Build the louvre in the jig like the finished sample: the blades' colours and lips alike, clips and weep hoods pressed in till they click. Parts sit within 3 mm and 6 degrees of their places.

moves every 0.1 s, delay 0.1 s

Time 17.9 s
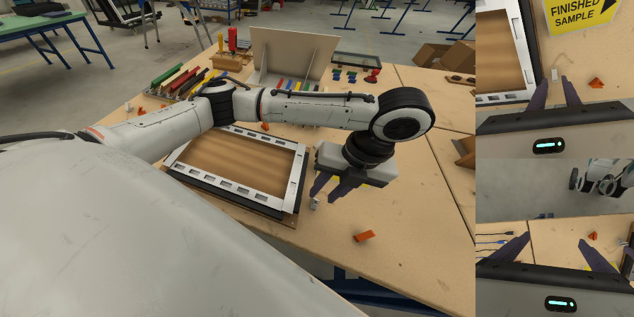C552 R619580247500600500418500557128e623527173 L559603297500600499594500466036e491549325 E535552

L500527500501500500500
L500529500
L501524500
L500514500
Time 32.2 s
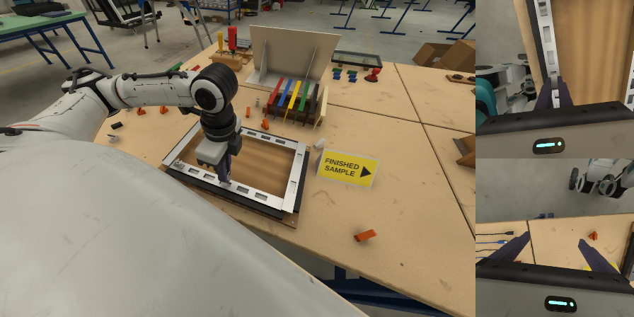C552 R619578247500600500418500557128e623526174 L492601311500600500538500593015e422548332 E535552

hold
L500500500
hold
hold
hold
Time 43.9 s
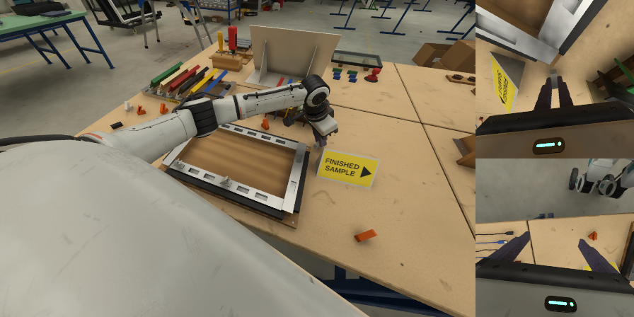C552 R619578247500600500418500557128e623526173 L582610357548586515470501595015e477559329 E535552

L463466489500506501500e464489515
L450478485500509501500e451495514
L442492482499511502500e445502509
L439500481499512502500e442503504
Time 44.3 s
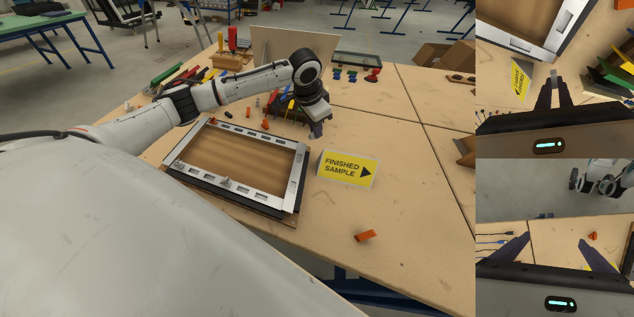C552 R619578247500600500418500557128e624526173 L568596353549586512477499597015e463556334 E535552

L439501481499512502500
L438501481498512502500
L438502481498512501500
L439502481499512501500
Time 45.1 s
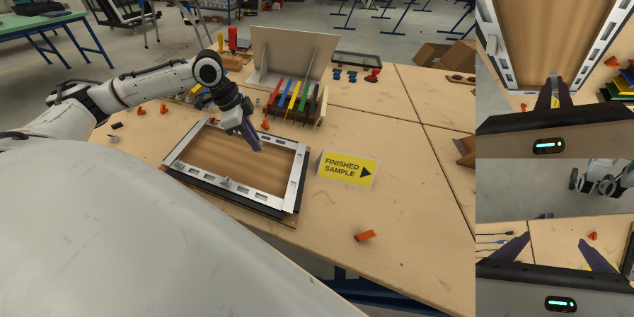C552 R619579247500600500418500557128e623526173 L515596336548588495512499599015e410551326 E535552

L439501481499512499500
L439501481499511499500
L440500481499511499500e465451452
L443503482499509500500
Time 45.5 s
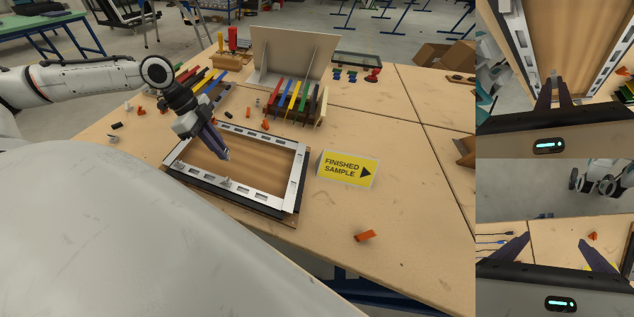C552 R619579247500600500418500557128e624526173 L488596328548587486529499596015e387533308 E535552

L449506486499505500500
L466513490
L485517496500501500500
L496512499
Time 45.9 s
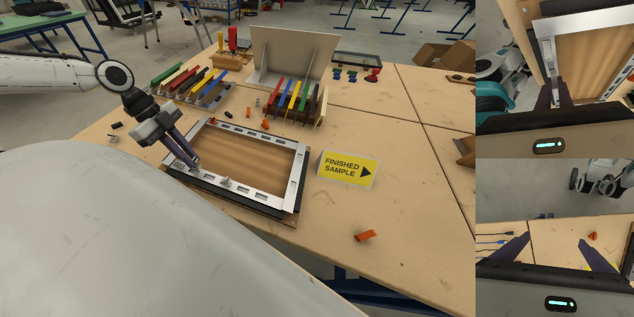C552 R619578247500600500418500557128e624526174 L468599322547586481537500593015e380518291 E535552

L499504500
hold
hold
hold
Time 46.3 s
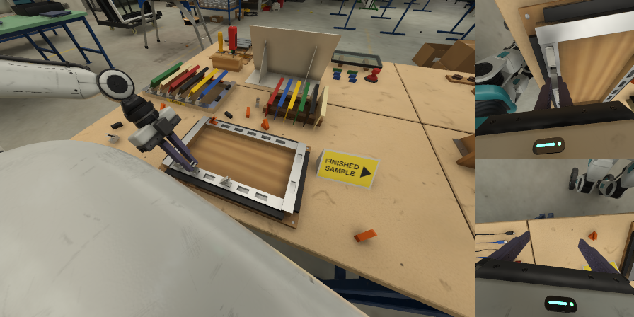C552 R619578247500600500418500557128e624526173 L466602321547586481538500593015e380518290 E535552

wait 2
L498502501
L498504502500501501500
L501505501
L503506499
L502506499
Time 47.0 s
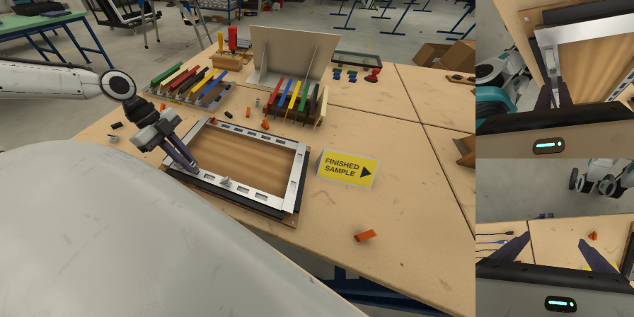C552 R619578247500600500418500557128e624526173 L466603322546587481539500592015e380518292 E535552

L499507500
L499508501
L500509501
L500509500
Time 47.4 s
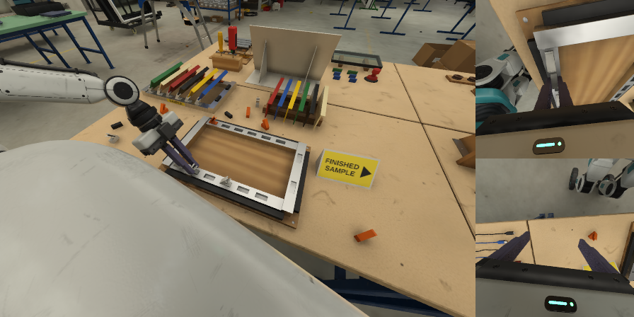C552 R619578247500600500418500557128e623526173 L466606322546587480539500592015e380519293 E535552

L499512500
hold
hold
L500506500
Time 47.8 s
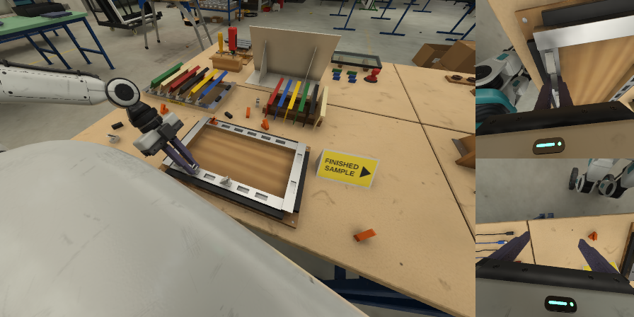C552 R619579247500600500418500557128e623526174 L466607322547586480539500592015e380519294 E535552

L500501500
L500498500
L500497501
L500496501
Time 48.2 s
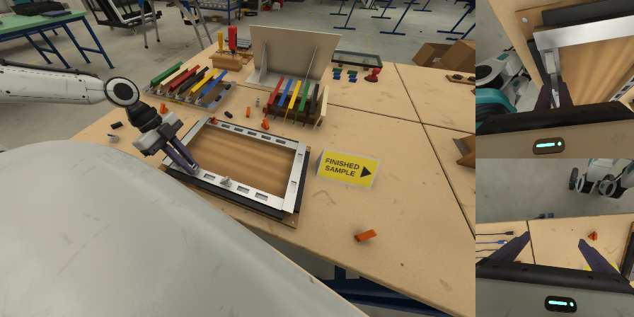C552 R619578247500600500418500557128e624526173 L466606321546586481539500592015e380519292 E535552

hold
hold
hold
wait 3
L499501500
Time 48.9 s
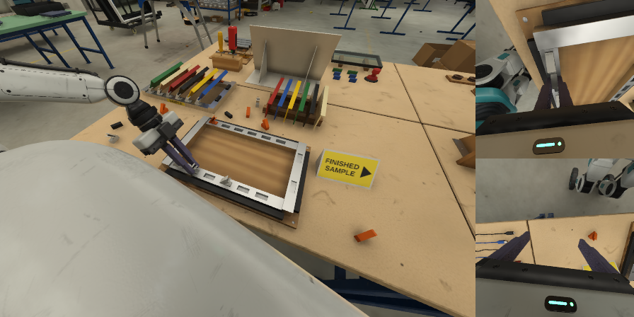C552 R619578247500600500418500557128e624526173 L466606322546586480539501592015e380519293 E535552

L499503500501500500514
hold
hold
hold
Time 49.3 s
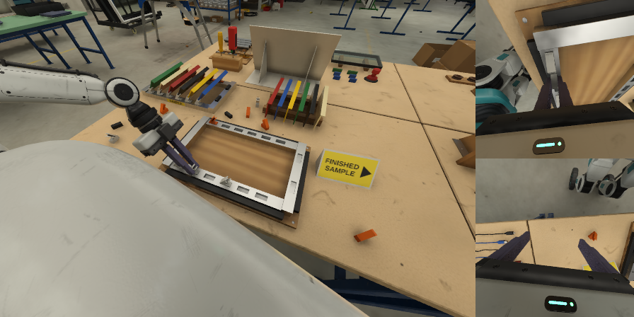C552 R619578247500600500418500557128e623526173 L466607322546586481539500592022e380519293 E535552

L500501500
hold
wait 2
L500488499
L498475500
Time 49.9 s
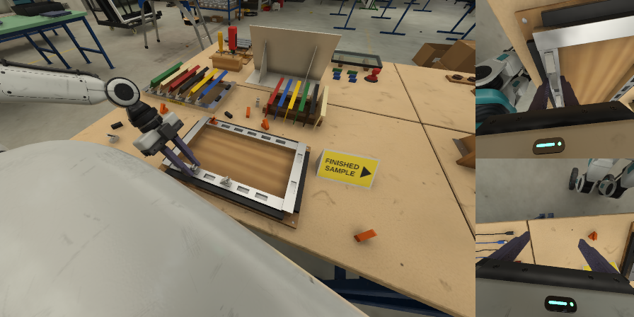C552 R619578247500600500418500557128e624526173 L466607322546587481539500592029e380519293 E535552

L492468504503502501500
L484468508506505502513
L469476517514512504500
L455487525521519507500
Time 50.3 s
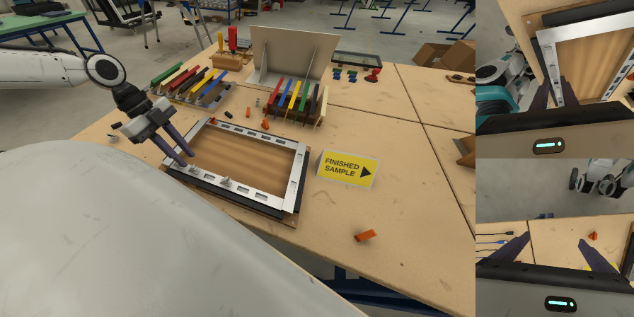C552 R619578247500600500418500557128e623526173 L463594323544588483542496591029e379515287 E535552

L449495527524523510500
L448499527524524512500
L448501528523524514500
L448501528522524516500
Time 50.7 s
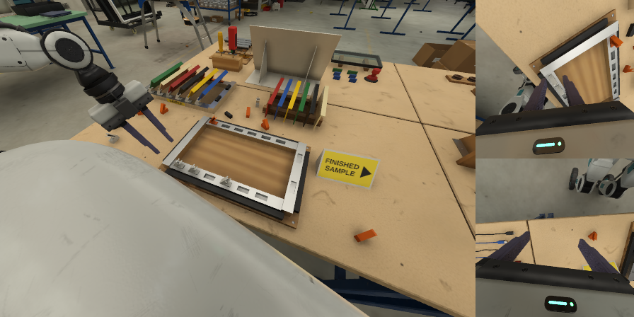C552 R619578247500600500418500557128e623526173 L442591335529596503570477568042e377511274 E535552

L448500528520525519500
L449499527519525520500
L448499527517524521500
L448499527516524523500
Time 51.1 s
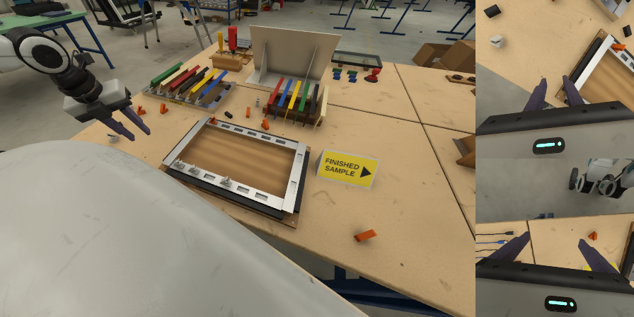C552 R619578247500600500418500557128e623526173 L419591347509596526594483529042e376508266 E535552

L448499527514523525500
L448500527513522526500e501497494
L448505526510519524500e500500499
L452510523507515520500e499502504
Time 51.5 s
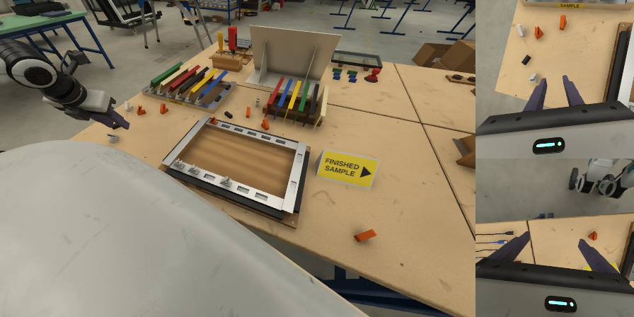C552 R619578247500600500418500557128e623526173 L395591358488588547598517494042e377506261 E535552

L466517516504509513500
L480519508
L492513503501500501500
hold
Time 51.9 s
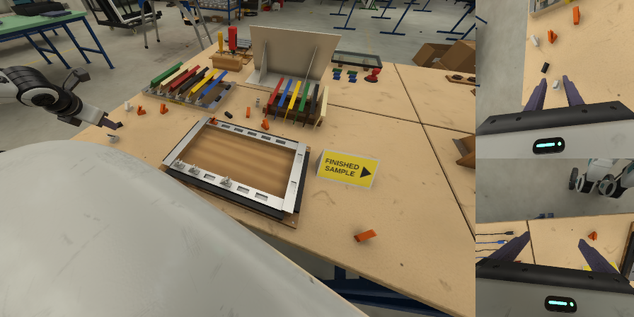C552 R619579247500600500418500557128e624526173 L380597365478581555591537481042e376508264 E535552

hold
hold
L500500500
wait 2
L496510499
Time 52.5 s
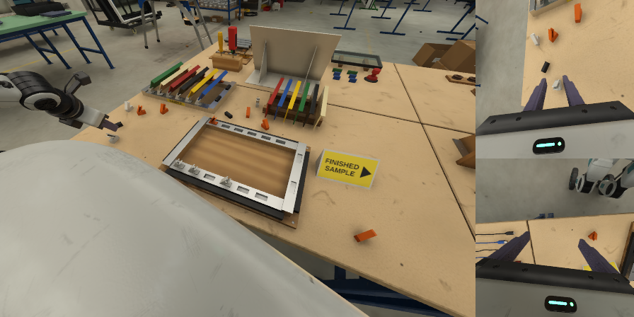C552 R619579247500600500418500557128e624526173 L379598366478580555591537482042e376508265 E535552

L492519499
L491523500
L491523500e497513506
L492520501
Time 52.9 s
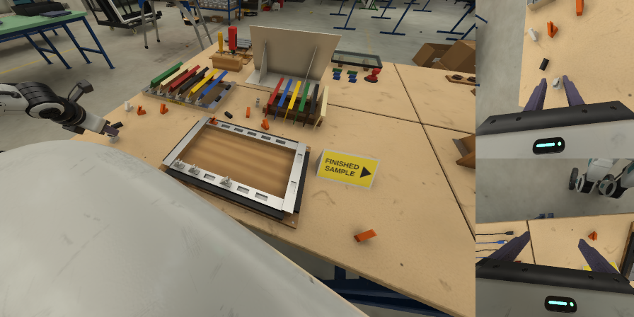C552 R619579247500600500418500557128e624526173 L377605365478581555591537482042e376510267 E535552

L493516501
L496509500
hold
hold
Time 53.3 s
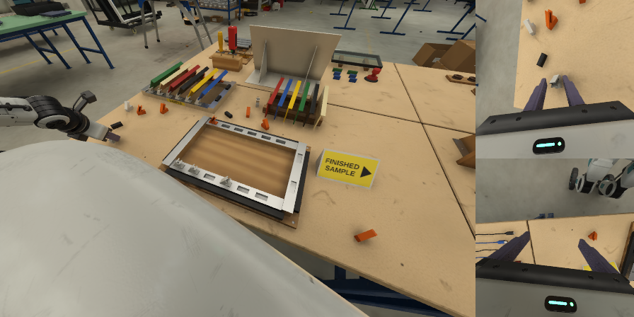C552 R619578247500600500418500557128e624526173 L374611366478580555591537482042e375514268 E535552

L501500500500499500460
L500500500500499500460
L500500500500500500460
hold
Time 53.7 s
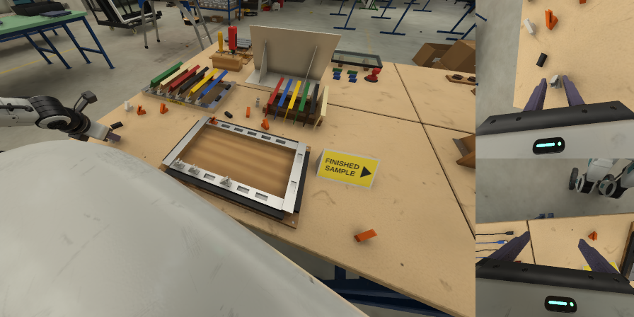C552 R619578247500600500418500557128e624526173 L374611366478580555591537483042e375514269 E535552

L500500500500500500468
hold
hold
hold
hold
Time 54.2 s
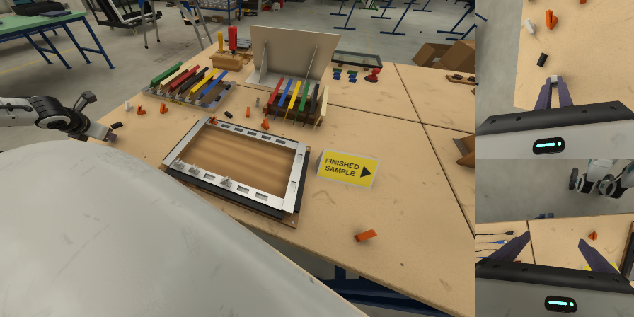C552 R619578247500600500418500557128e624526173 L374611366478580555591537483015e375514268 E535552

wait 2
L500487500500500500500
L502471500500499500500
L508458499500495498500e504483488
L518453499500491496500e503487488
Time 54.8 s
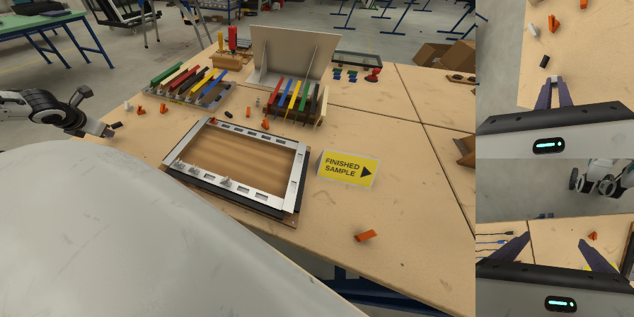C552 R619578247500600500418500557128e624526173 L374605366477580555591537483015e376510267 E535552

L533462498500487495500
L547477497500483494500
L555489497500481493500
L558496497501481493500e500518539
